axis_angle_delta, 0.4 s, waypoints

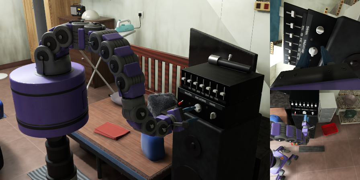R 654 -187 980, 88 48 0, 22 -39 -89, 40. Camera 270 -1369 1593, 9 92 -37, 99 -11 -2

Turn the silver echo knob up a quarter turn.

position: 2.5 -3.9 -0.1; rotation: -0.88 -0.48 0.00 46.2
